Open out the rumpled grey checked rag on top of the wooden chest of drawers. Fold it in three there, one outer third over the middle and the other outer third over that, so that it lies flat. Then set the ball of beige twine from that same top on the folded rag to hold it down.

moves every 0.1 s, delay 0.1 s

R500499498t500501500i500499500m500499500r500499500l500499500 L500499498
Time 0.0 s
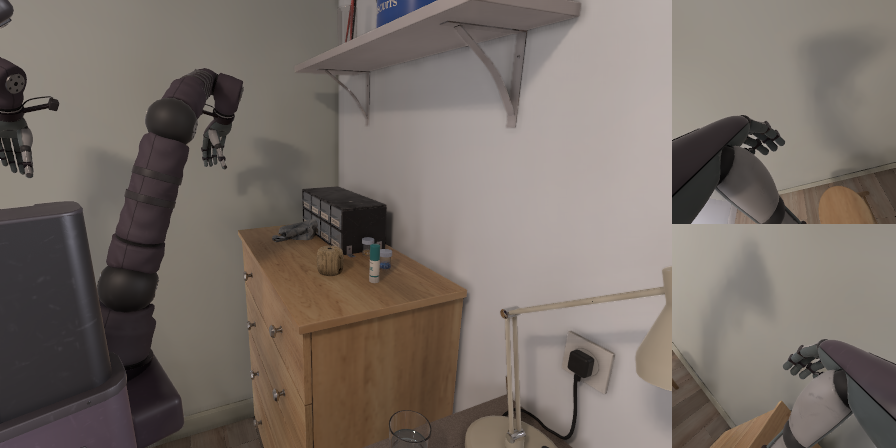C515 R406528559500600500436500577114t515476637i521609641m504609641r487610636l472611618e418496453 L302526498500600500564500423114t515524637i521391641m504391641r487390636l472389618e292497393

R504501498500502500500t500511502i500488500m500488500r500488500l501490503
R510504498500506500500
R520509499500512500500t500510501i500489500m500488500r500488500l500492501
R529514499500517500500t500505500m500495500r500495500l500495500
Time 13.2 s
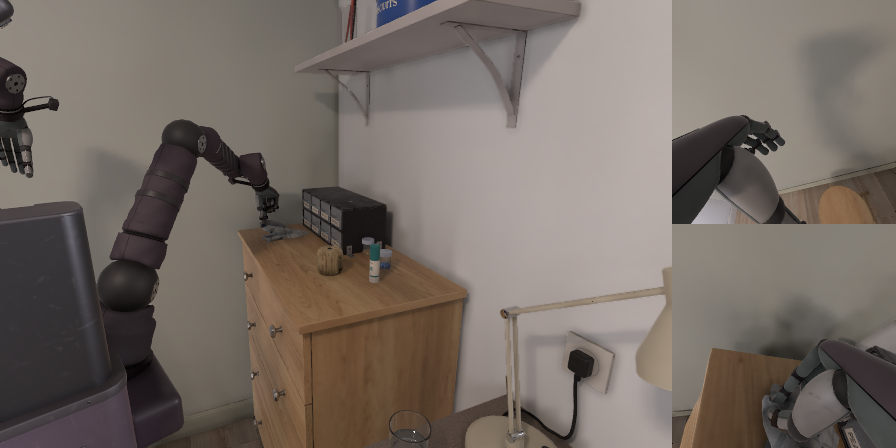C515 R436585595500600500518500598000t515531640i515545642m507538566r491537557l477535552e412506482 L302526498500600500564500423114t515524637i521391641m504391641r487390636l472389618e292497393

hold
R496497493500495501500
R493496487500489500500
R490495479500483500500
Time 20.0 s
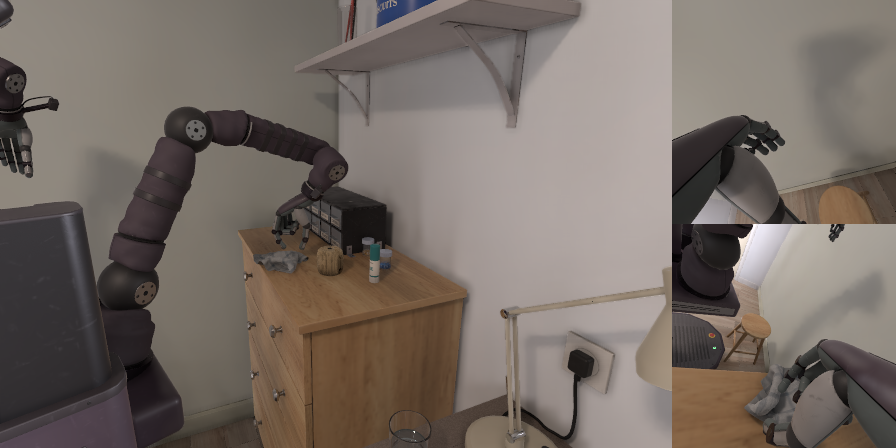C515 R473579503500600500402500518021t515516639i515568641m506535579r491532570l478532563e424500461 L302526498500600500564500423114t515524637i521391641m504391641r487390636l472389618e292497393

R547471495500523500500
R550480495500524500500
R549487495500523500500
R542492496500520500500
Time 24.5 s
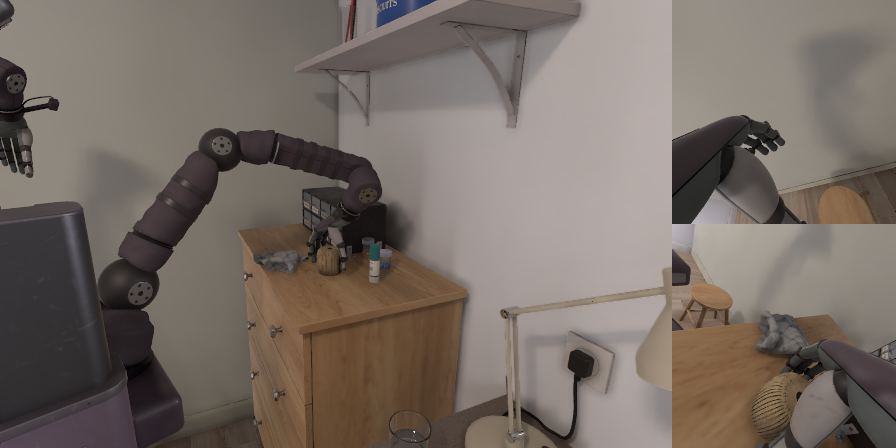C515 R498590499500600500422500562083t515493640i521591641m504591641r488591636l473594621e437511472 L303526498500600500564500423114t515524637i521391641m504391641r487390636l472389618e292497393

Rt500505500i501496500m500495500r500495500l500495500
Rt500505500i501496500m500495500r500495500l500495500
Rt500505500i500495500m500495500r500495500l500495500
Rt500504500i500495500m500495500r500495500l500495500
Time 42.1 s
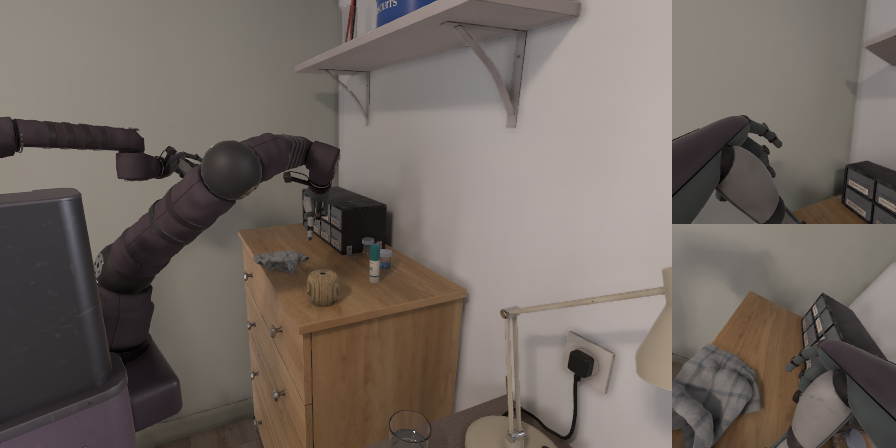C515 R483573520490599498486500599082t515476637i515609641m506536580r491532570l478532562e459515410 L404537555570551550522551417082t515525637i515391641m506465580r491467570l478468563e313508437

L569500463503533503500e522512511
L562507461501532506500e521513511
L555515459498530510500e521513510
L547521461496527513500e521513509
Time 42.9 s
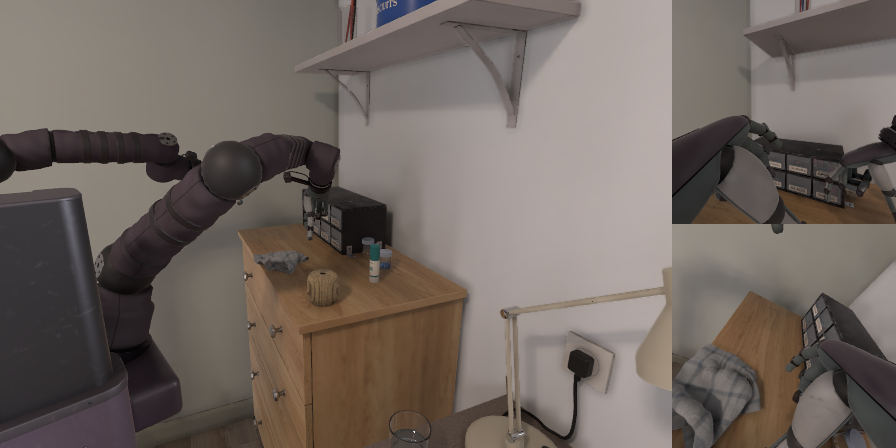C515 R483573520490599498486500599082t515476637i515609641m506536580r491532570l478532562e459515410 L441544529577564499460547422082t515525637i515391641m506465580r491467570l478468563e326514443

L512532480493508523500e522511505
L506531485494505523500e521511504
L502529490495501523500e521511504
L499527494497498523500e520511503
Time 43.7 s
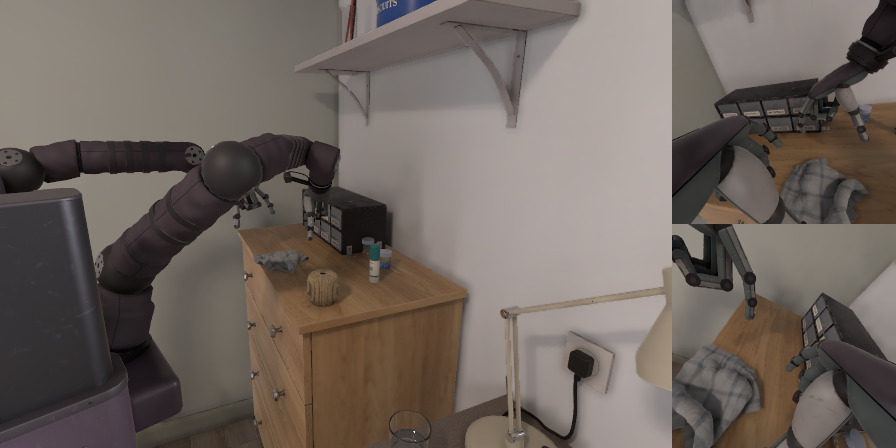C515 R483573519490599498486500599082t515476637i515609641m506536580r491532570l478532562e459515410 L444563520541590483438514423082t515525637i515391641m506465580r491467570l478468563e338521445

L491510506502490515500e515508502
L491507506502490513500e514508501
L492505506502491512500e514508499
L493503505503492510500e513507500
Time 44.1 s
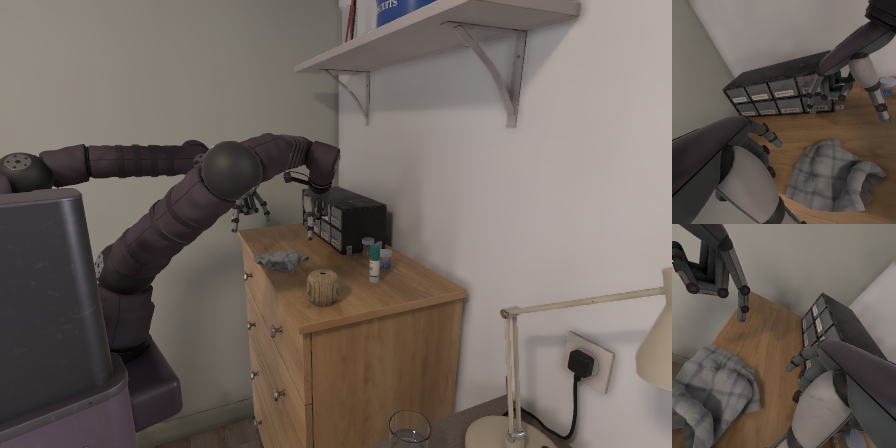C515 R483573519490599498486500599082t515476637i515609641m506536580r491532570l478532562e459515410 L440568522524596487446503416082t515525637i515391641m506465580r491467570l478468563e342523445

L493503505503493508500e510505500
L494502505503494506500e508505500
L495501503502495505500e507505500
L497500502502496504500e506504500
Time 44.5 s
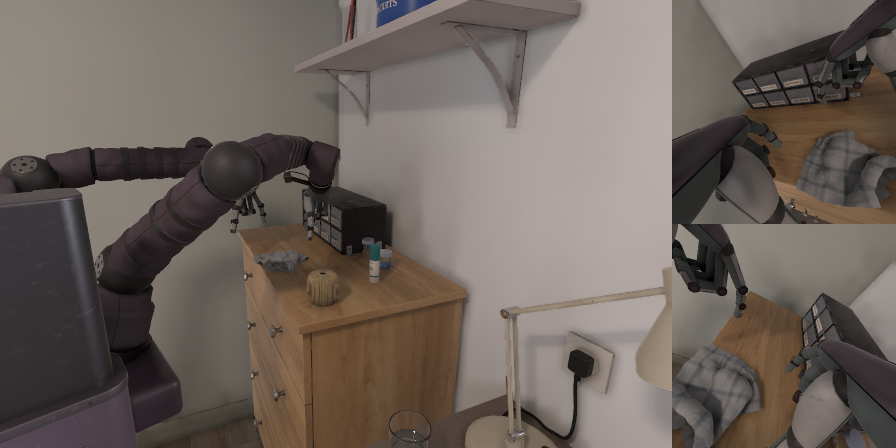C515 R483573519490599498486500599082t515476637i515609641m506536580r491532570l478532562e459516410 L438570525515598492453500412082t515525637i515391641m506465580r491467570l478468563e345524445

hold
L498499500
hold
hold
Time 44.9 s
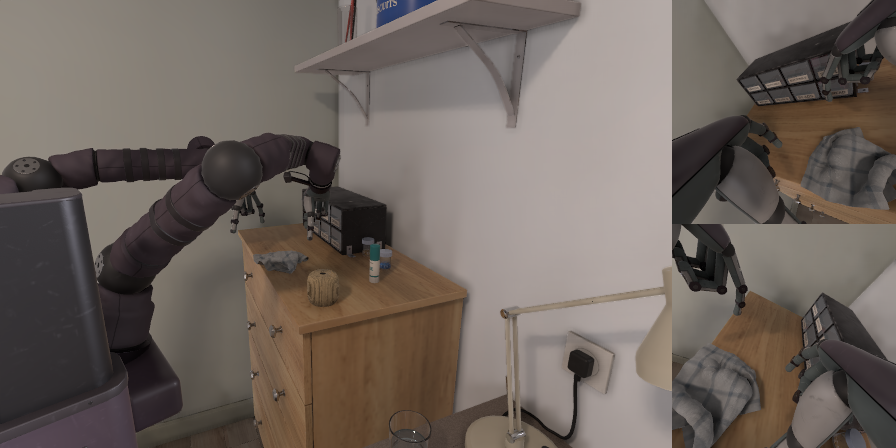C515 R483573519490599498486500599082t515476637i515609641m506536580r491532570l478532562e459515410 L437570525512599494456500410082t515525637i515391641m506465580r491467570l478468563e346525445

hold
L499499499
hold
hold
L498498498
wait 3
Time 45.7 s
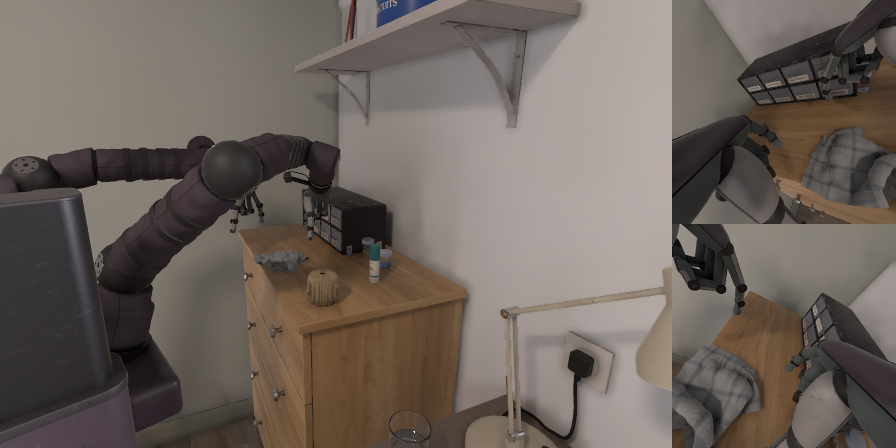C515 R483573519490599498486500599082t515476637i515609641m506536580r491532570l478532562e459515410 L437570525512599494456500410082t515525637i515391641m506465580r491467570l478468563e345525445

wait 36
R497502503500506501500t500518503i500488500 L504504503500501500500t500490502i500512500
R494505508500512502500 L509509506500503500500t500489502
R492510512500518503500t500515501i500489499 L514515509500504500500t500485502i500511500
R490513514500520503500t500507500i500489500 L516520511500504500500t500489501i500512500
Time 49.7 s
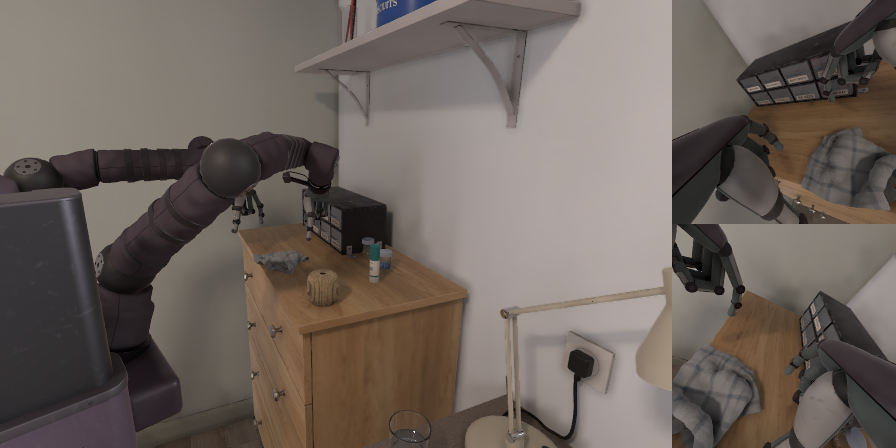C515 R483574520489599499489500599069t515485639i515602641m506536580r491532570l478532562e458514410 L437570526512599494455500411075t515521638i515398641m506465580r491467570l478468563e347526445

R491517512500519503500t500506500i500488500 L516524511500504500500i500512500
R492520510501517503500t500511500i500487500 L515528510500503499500t500498498i500512500
R494522507501512502500t500511500i500488500 L512528508500503499500t500496498i500512500
R496520504t500511500i500488500 L509526505t500491499i500512500
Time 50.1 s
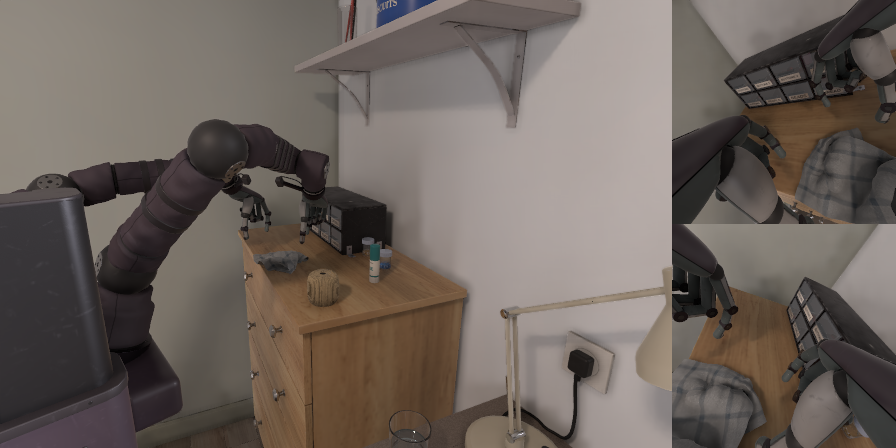C515 R480578524486599501509500600049t515497640i515587641m506536580r491532570l478532562e452506414 L443576529512599493451499413052t515506641i515413641m506465580r491467570l478468563e356535446

R497514501500503500500t500508500i500488500 L505518502t500489500i500512500
Rt500506500i500488500 Lt500489500i500512500
Ri500488500 Lt500491500i500505500
R499500499t500504500i500494500 Lt500492500i500505500
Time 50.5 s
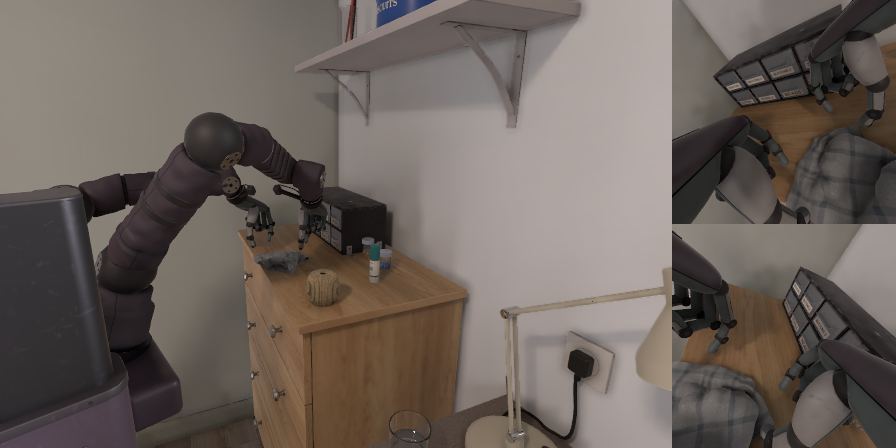C515 R479584526484599503517500598027t515511640i515570641m506536580r491532570l478532562e450504417 L446584531512599492449500414034t515496640i515430641m506465580r491467570l478468563e359540446

Rt500506500i500495500 L499500499t500493500i500503500
Rt500507500i500497500 Lt500493500
Rt500499500i500498500 Lt500498500i500501500
Rt500504499i500493498m500500499r500500499l500500499 Lt500494499i501511497m500500498r500500499l500500499
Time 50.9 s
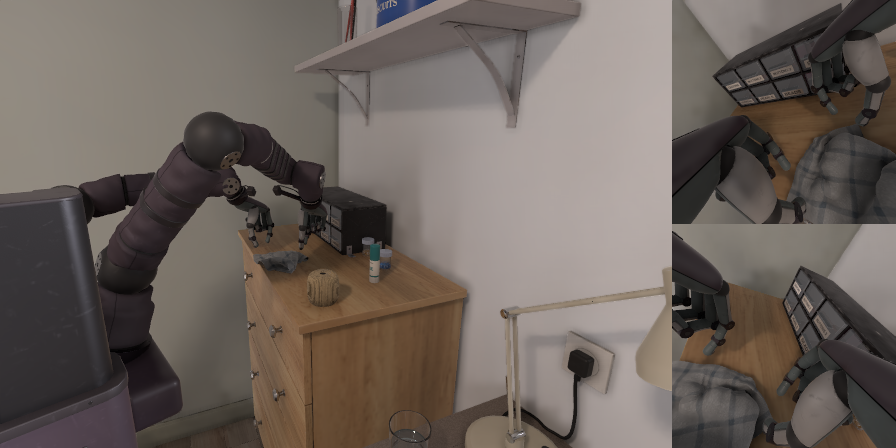C515 R479585526485599503518500598018t515516640i515563641m506535580r491532570l478532562e450504417 L446585531512599493449500414022t515487640i515434641m506465580r491467570l478468563e359540446

Rt500505500i500499500m500499500r500500499l500500501 Lt500496500i500501500m500501500r500501500
R499503499t500507499i500495498m500500499l500500499 L499503499500499500500t501489498i501510497m500500499r500500499l500500499
R499510499t500503500i500502501m500500501r500500501l500500501 L499510498500497500500t500499500i500495501m500500501r500500501l500500501
R499518499r500500501 L500518498500496500500l500500501
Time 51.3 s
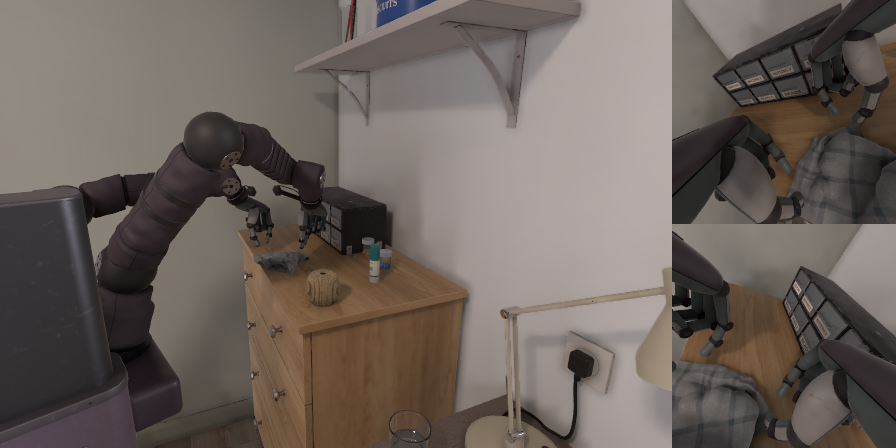C515 R479585526485599503518500598011t515521640i515559640m507535580r491532570l478531563e450504417 L446585531512599493449500414014t515481639i515440640m506465579r491468570l478468562e360540446

R499524499e507505506 L499524498500495500500i499493502
R499525499 L499525498
R499521499 L499522498
R499515499 L499516498
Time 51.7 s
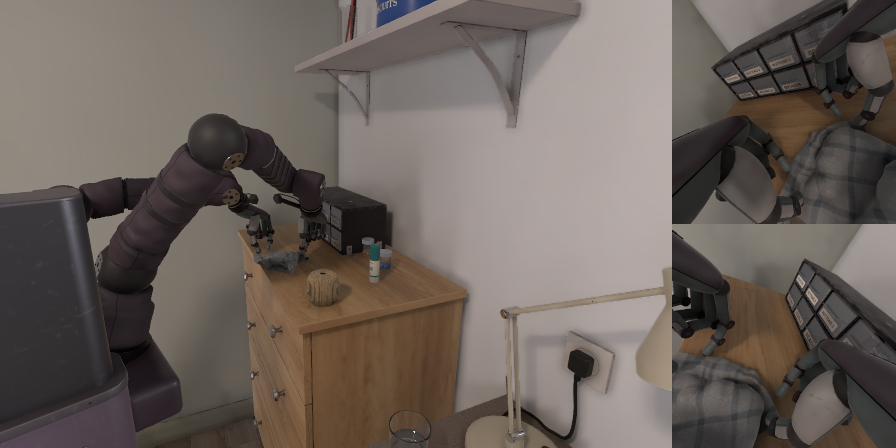C515 R479592526484599502518500598010t515523639i515560641m507535580r491532570l478532563e451505418 L446591531512599493454500411015t515480639i515436641m506465580r491468571l478468563e358540447

R499508499
hold
hold
hold
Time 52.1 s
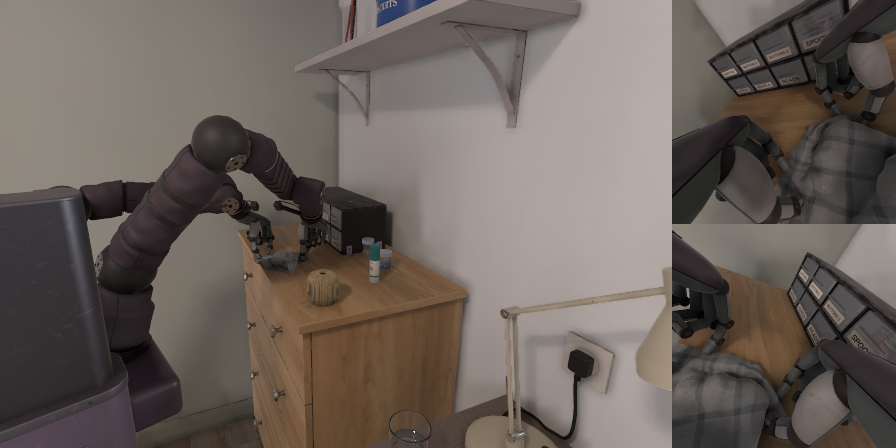C515 R479595526485599502517500598010t515523639i515560641m507535580r491532570l478532563e452505419 L446595531513599493454500411015t515480639i515436641m506465580r491468571l478468563e357540448

hold
Ri499500500
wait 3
R499501499
hold
Rt499501501
Ri500501500
hold
Rt499500500
hold
Ri500499500
Rt499506500i500495500 Lt500495500i500505500
R499500499
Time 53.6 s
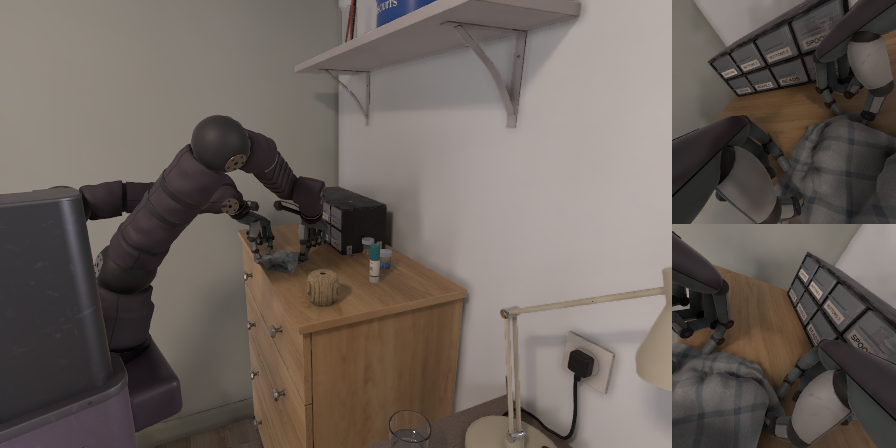C515 R479595526485599502518500598009t515524640i515561641m507535580r491532570l478532563e452505419 L446595531513599493454500411015t515480639i515436641m506465580r491468571l478468563e357540448

Rt500506500i500494500 Li500505500
Rt500506500i500494500 Lt500496500i500505500
Rt500506500i500494500 Li500505500
Ri500494500 Lt500497500i500505500
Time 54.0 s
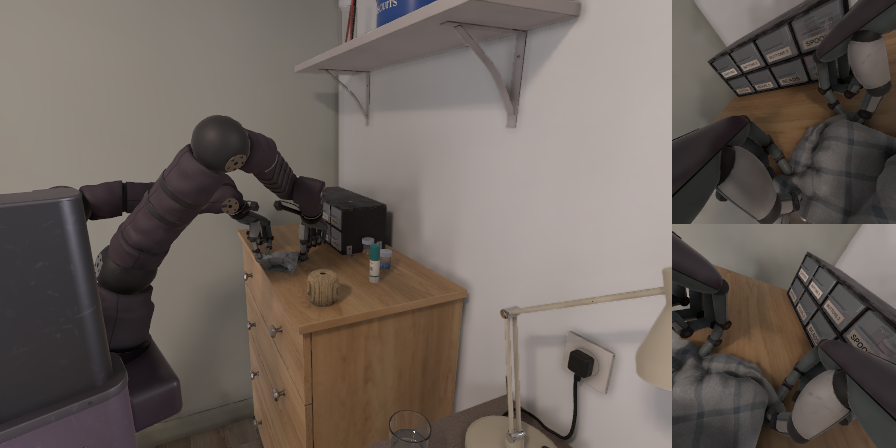C515 R479595525485599502518501598000t516530640i515554641m507535580r491532570l478532563e452505419 L446595531513599493454500411006t516475639i515442641m506465580r491468571l478468563e357540448

Rt499506499i500494499 Lt500496500i500505500
Rt499506499i500494499 Li500505500
Ri500494500 Lt500496500i500505500
Rt500501500 Lt499496500i499505500
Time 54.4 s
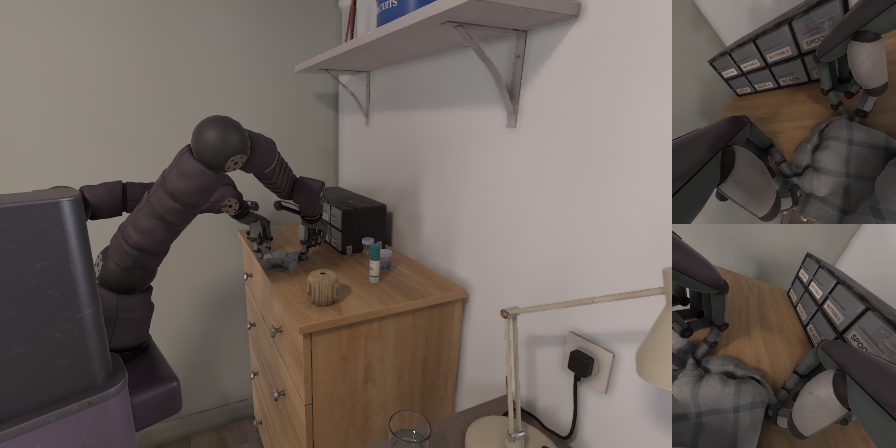C515 R479595525485599502518500598000t516534640i515549641m507535580r491532570l478532563e452505419 L446595531513599493454500411000t516471639i515448641m506465580r491468571l478468563e357540448

Rt500505499i501495498 Lt499496500i499505500
Rt500513496i502489494m500500497r500501497l500501498 Lt499496500i500505500
Rt501519494i503483492m500500496r500500496l500500497 Lt500496500i501505500
Rt501520494i504481491r500500496l500500497 L499502499t500495500i501506500
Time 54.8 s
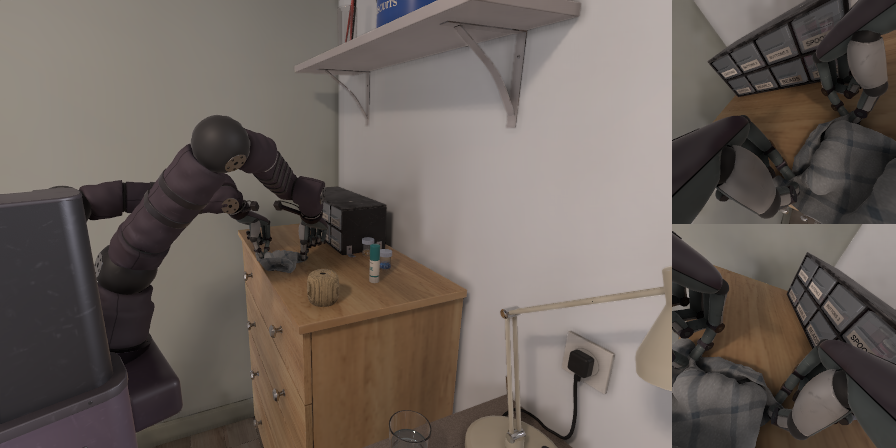C515 R479595526485599503518500598000t516533640i515548642m507536579r491533569l478532562e452505419 L446595531513599493454500411000t515468640i515453641m507465580r491468571l478468563e357540448

Rm500500496r500500496l500500497 Lt500494499i500501499
Rm500500496r500501496l500501497 Li501506497r500500499l500500499
Rt499520493m500500496l500501497 Lt501486496i502513494m500500497r500500497l500499497
Rm500500496r500501497l500501497 Lt501482494i503519492m500500496r500500496l500500497
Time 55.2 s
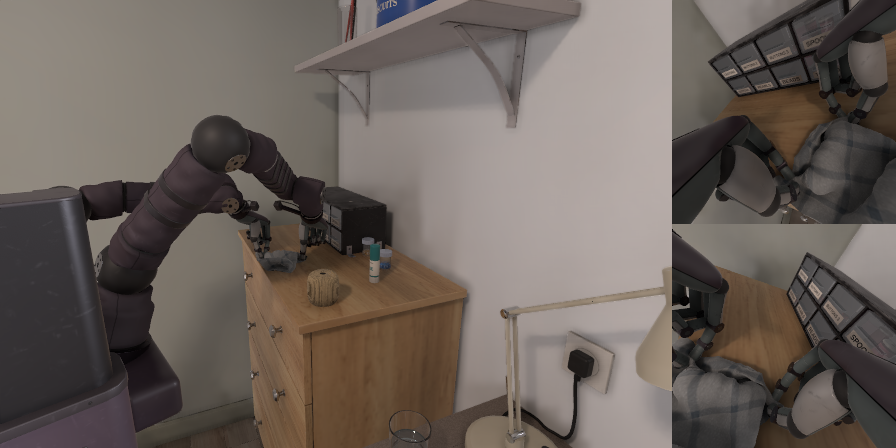C515 R479595525485599503518500598000t517534640i521548642m507536574r491533564l478532558e452505419 L446595531513599493454500411000t515468640i515453641m506465580r491468570l478468563e357540448

Rm500500496r500501497l500501497 Lt501481494i503520491m500500496r500500496l500500497
Rm500500496r500501497l500501497 Li504519491m500500496r500500496l500499497
Rm500501496r500501497l500501497 Lm500500496r500499496l500499497
Rr500501498 Lm500500496l500499497
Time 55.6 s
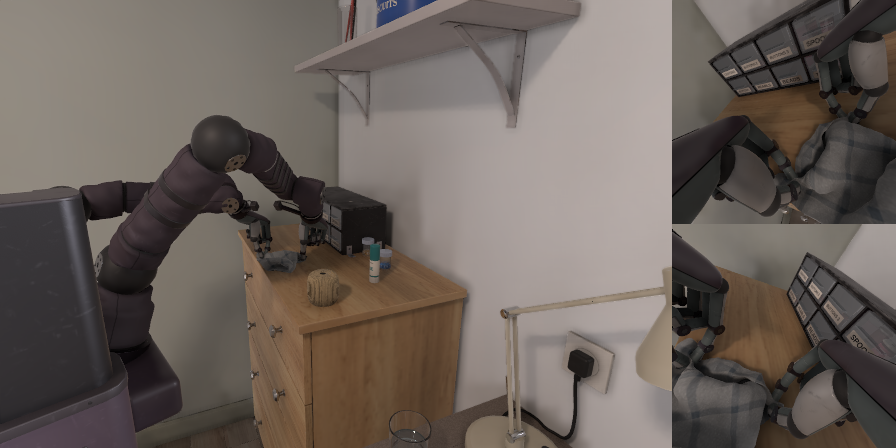C515 R479595525485599503518500598000t517534640i521547642m507536569r491534560l478534554e452505419 L447595531513599493454500411000t514468640i516454642m507464575r491468565l478467558e357541448

Rm500501498r500502498l499501498 Lm500500496r500499497l500499497
Rm500501499l499501499 Lm500500496r500499497l500499497
Rm500501499 Lm500500496r500499497l500499497
Rl500501500 Lm500499496r500499497
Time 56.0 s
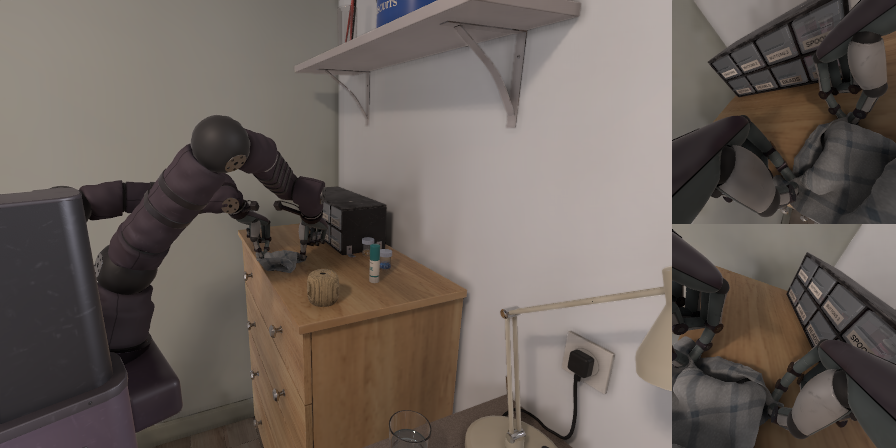C515 R479595525485599503518500598000t517534640i521547642m507537566r491536558l477535552e452505419 L447595531513599493454500411000t514467640i515454642m507464570r491466561l478466554e357540448

Lr500499498l499499498
Lm500499497r499498498l499499499
hold
hold
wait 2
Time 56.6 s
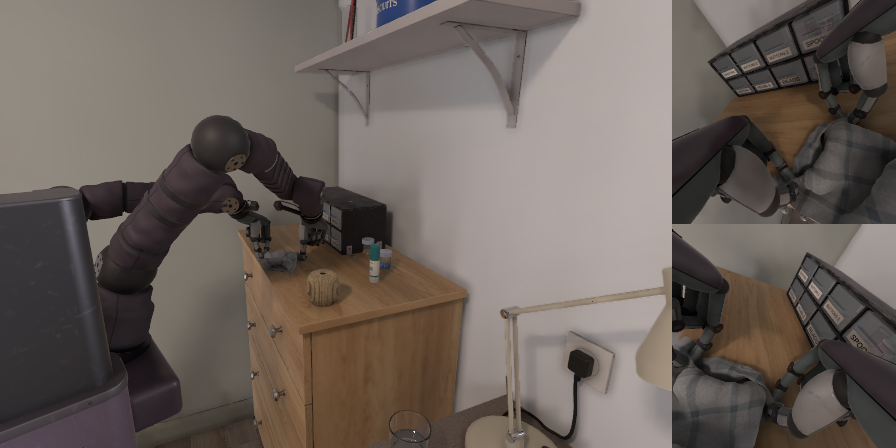C515 R479595525485599503518500598000t517534640i521547642m507538566r491536558l477536552e452505419 L447595531513599493454500411000t514467640i515454642m507463566r490464557l477465552e357540448

R498497500 L499499499
R498491500 L499493499
R499483501500498500500 L499485498
R500475501500496499500t500516495i496484492 L500477497
R501472502500492499500t500511497i496488495 L501472495500500499500
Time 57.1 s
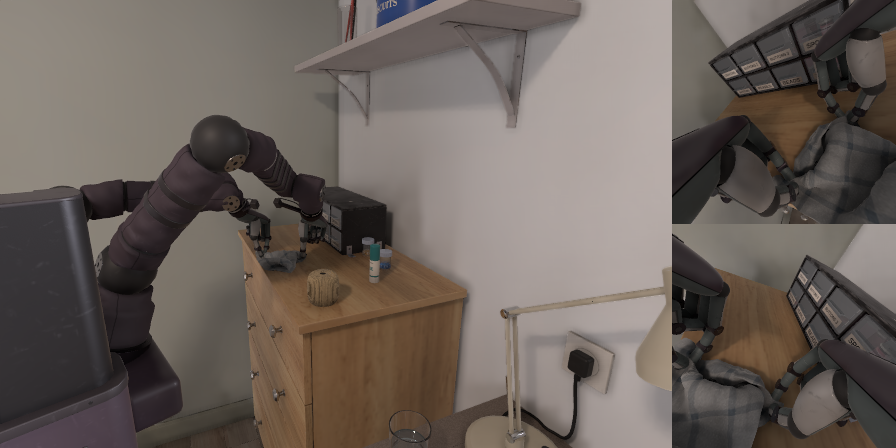C515 R479593526485599502517500599000t516535640i521547642m507538566r491536558l477536552e452505419 L446594531512599493454499411000t514467640i515454642m507463565r490464557l477465552e357540447

R502472503500489499500t501509497i497490495 L502473494
R501478504500489499500i502489495 L502478495500500499500
R501485502500492499500t504510497m500500501r500500501
hold
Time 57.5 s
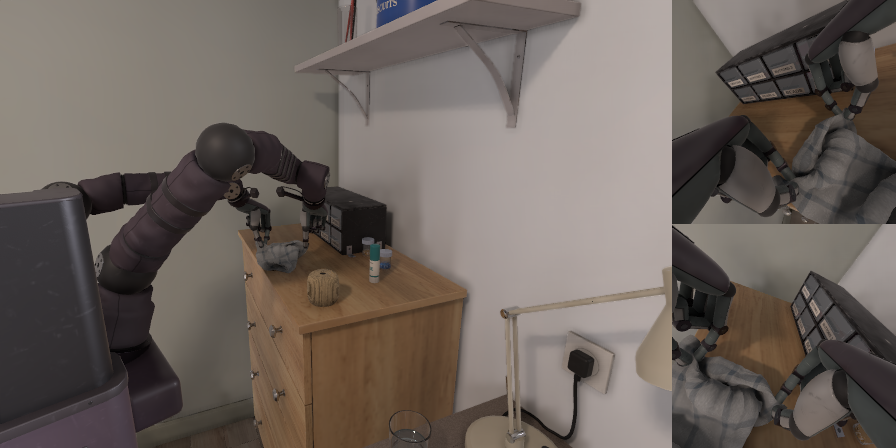C515 R480585527486599501506500600000t511535640i515548642m507538566r491536558l477536552e455508416 L447585529513599493454500411000t514467640i515454642m507463565r490464557l477465552e359538446

R499497500l500499501
hold
hold
hold
hold
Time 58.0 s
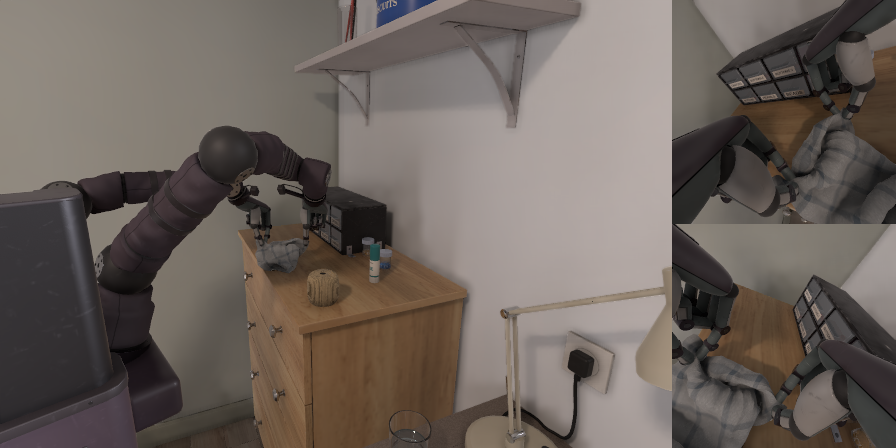C515 R480584527486599500504500600000t511535640i515548642m507537566r491536558l477535553e456509416 L448584529513599493454500411000t514467640i515454642m507463565r490464557l477465552e359537445

hold
hold
R498499500
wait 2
R504488498500496500500 L501488494501500498500
R510476496500491499500 L505476489502501497500
R516462494500486499500 L509462481504501495500
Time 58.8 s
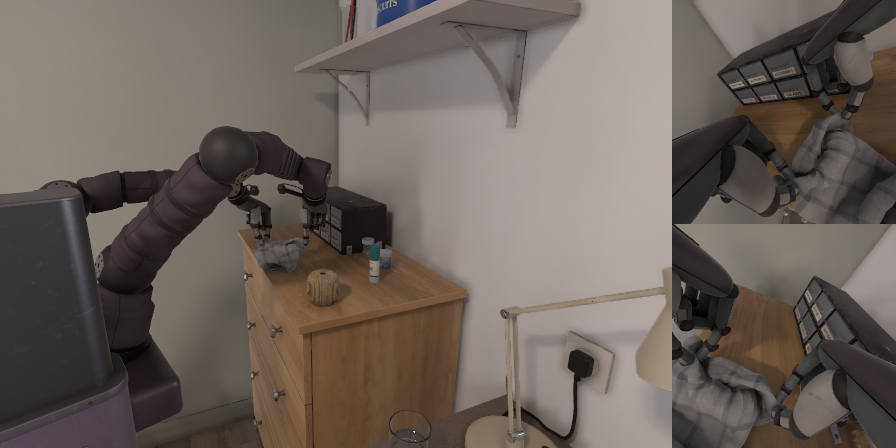C515 R480582527486599500502500600000t511535640i515548642m507537566r491536558l477535553e456510416 L448583529514599493454501411000t514467640i515454642m507463565r490464557l477465552e359537445

R520454491500483499500 L512455476504501495500
R521452489500481499500 L514452471504502495500e490472489
R521452486501481498500 L516453468503502496500
R521455483501483498500t504512497i502487495 L518455463502503497500
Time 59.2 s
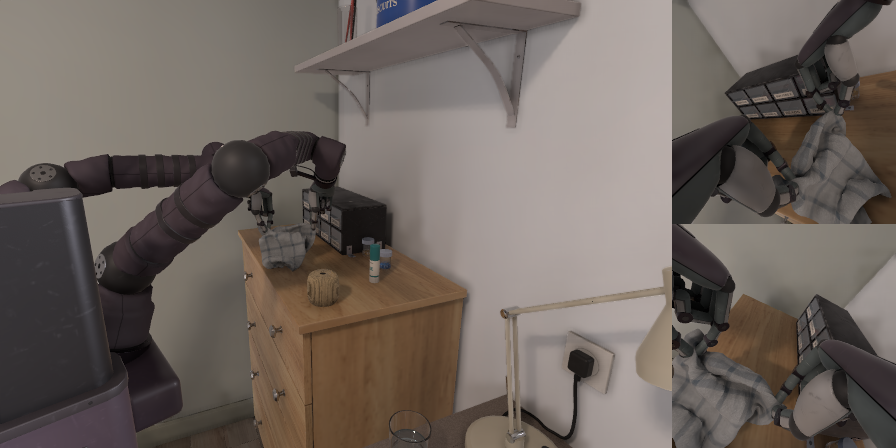C515 R487569524488599498484500599000t511535640i515548642m507537566r491536558l477535553e461515416 L452569522519598497453507412000t514467640i515454642m507463565r490464557l477465552e355528443

R520458481501484497500t504510497i502489495r500500499l500501499 L519458460500504498500
R519461480500486497500t504512497i502487495e510510510 L521461457499504499500
R518464480500487497500t504513496i502486493e508508511 L521464457499504500500
R515469482500489498500t505515496i503484493 L519469461499504501500
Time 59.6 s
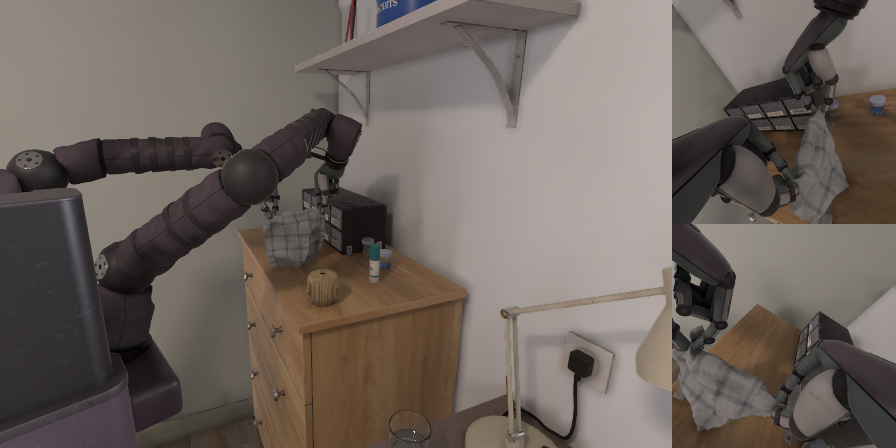C515 R493556519491600497468500595000t512535640i515548642m507537566r491536558l477536552e464519418 L459557510521598497450508414000t514467640i515454642m507463565r490464557l477465552e355521438

R512475484500491498500t504516495i503483492m500500499 L515475467
R507484489500494499500t505518494i504481491 L509484479
R503491494t504516495i503483492 L504491489499501500500
Rt503511497i500488495
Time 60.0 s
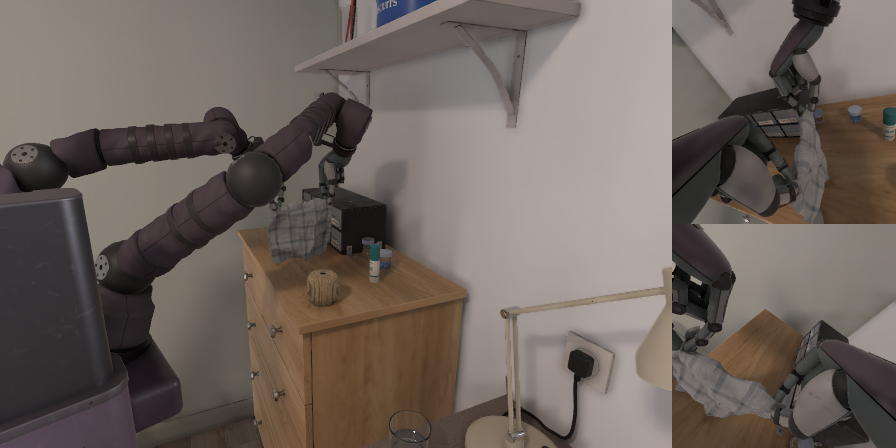C515 R498548514493600497459500591000t514535640i520547642m507537565r491536558l477536552e466521420 L464549500520598496447508415000t514467640i515454642m507463565r490464557l477465552e358517433

Rt502509497i496491495
Rm500500501
R499499500r500500501 L498499499
Rl500499501
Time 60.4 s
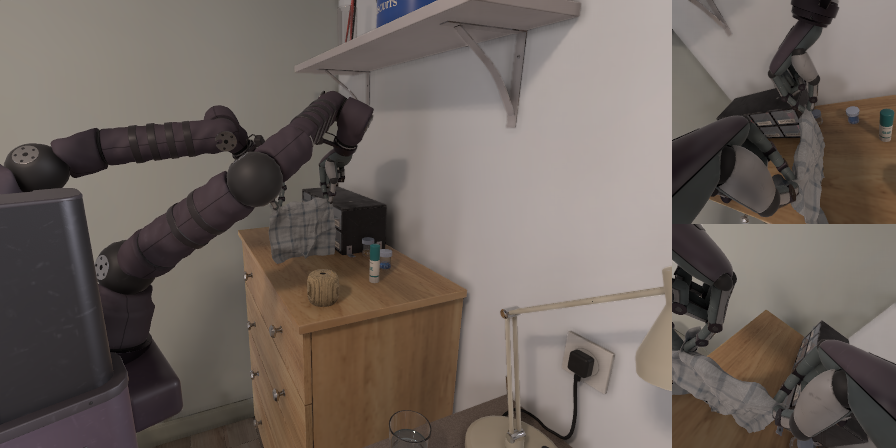C515 R498548514493600497458500591000t510535639i515548642m507537566r491536558l477536552e466521421 L464549499520598495447507416000t514467640i515454642m507463565r490464557l477465552e359518433

hold
L497500500
hold
Rm500500501
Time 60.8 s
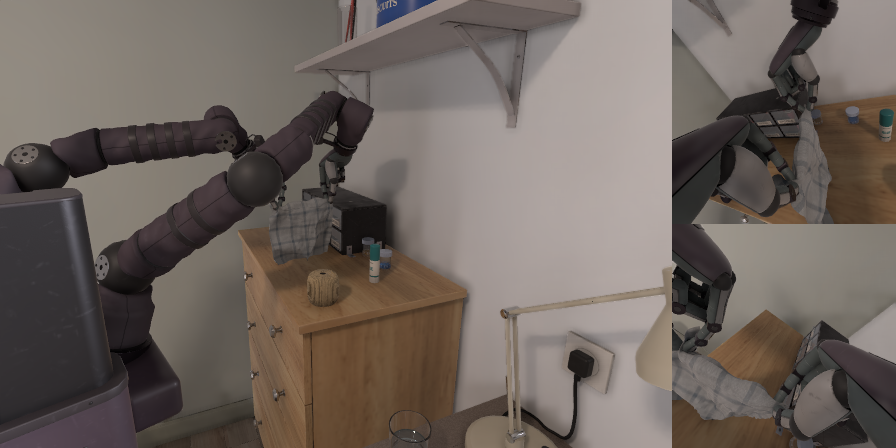C515 R498548514493600497458500591000t510535639i515548642m507537566r491536558l477535553e466521421 L464549499520598495447507416000t514467640i515454642m507463565r490464557l477465552e359517433

hold
hold
Ri501489496
hold
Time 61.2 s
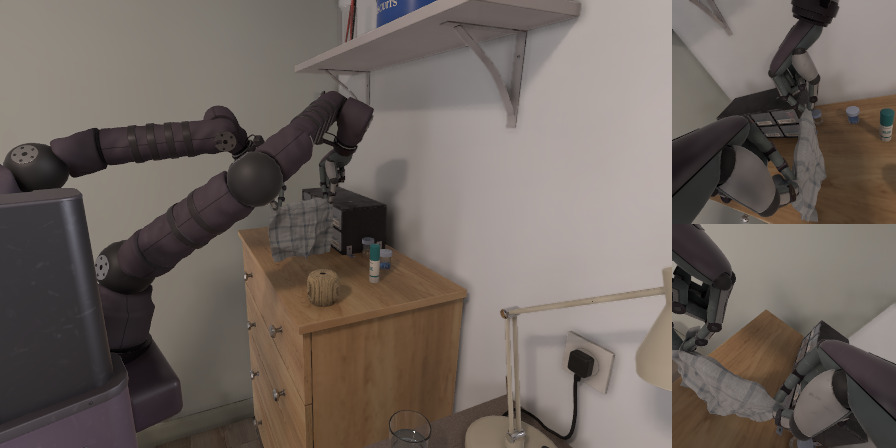C515 R498548514493600497458500591000t510535639i515548642m507537567r491536558l477535553e466521421 L464549500520598495447507416000t514467640i515454642m507463565r490464557l477465552e359517433

hold
hold
hold
hold
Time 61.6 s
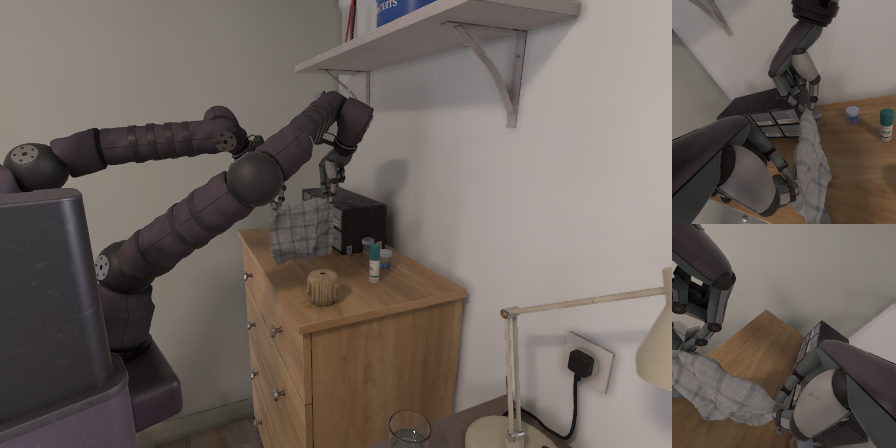C515 R498548514493600497458500591000t510535639i515547642m507537567r491536558l477535553e466521421 L464549500520598495447507416000t514467640i515454642m507463565r490464557l477465552e359517433

hold
hold
hold
hold
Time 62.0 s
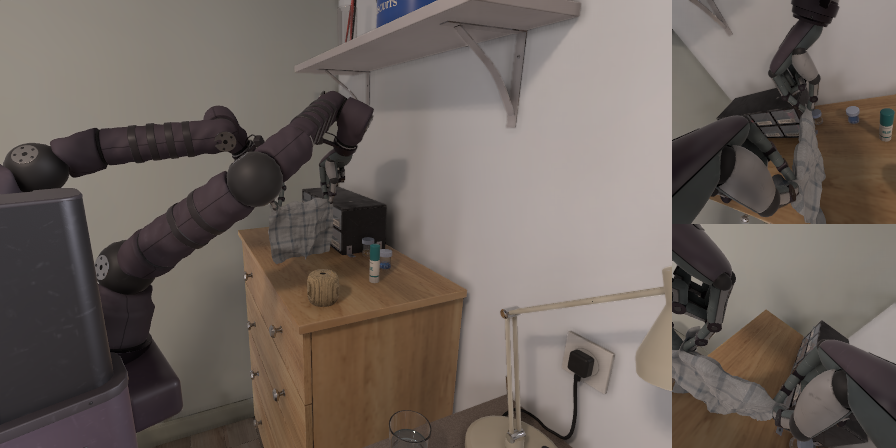C515 R498548514493600497458500591000t510535639i515547642m507537567r491536558l477535553e466521421 L464549500520598495447507416000t514467640i515454642m507463565r490464557l477465552e359517433

hold
hold
hold
hold
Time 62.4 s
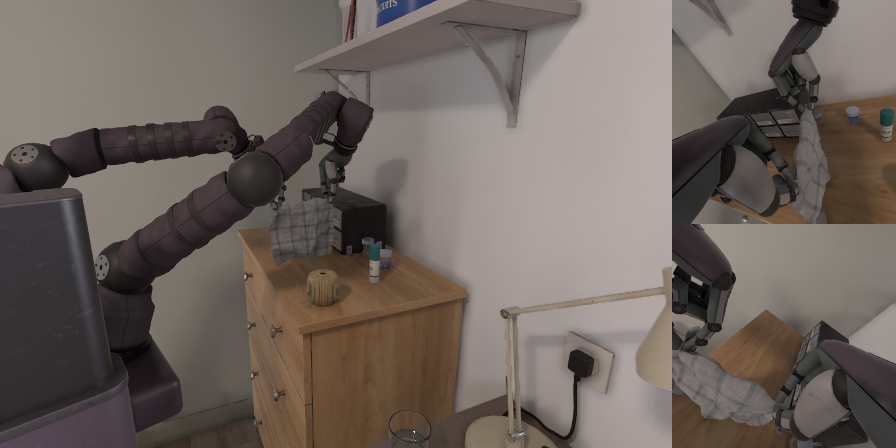C515 R498548514493600497458500591000t510535639i515547642m507537567r491536558l477535553e466521421 L464549500520598495447507416000t514467640i515454642m507463565r490464557l477465552e359517433

hold
hold
hold
hold
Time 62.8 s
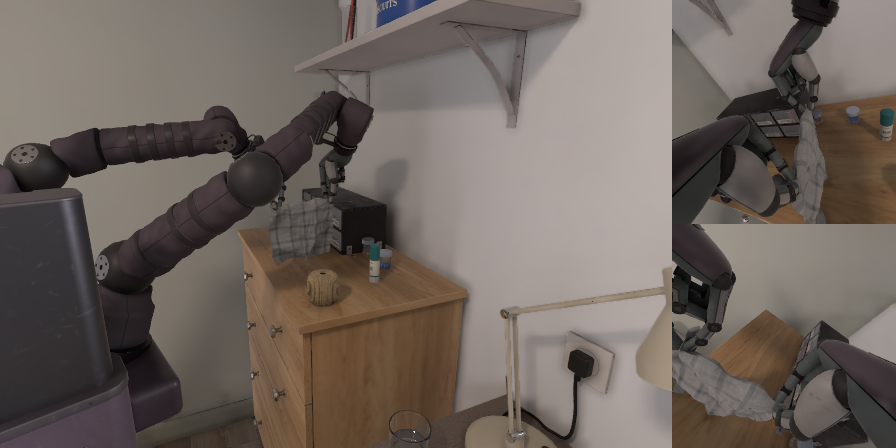C515 R498548514493600497458500591000t510535639i515547642m507537567r491536558l477535553e466521421 L464549500520598495447507416000t514467640i515454642m507463565r490464557l477465552e359517433

hold
hold
hold
hold
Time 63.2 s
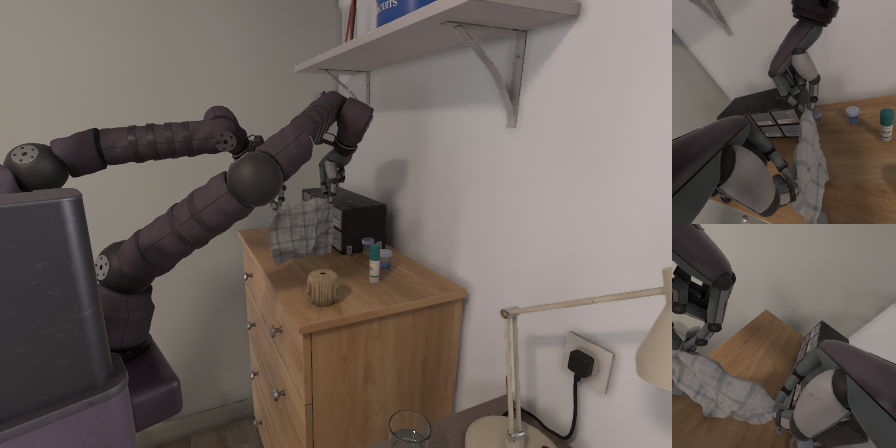C515 R498548514493600497458500591000t510535639i515547642m507537567r491536558l477535553e466521421 L464549500520598495447507416000t514467640i515454642m507463565r490464557l477465552e359517433

hold
hold
hold
hold
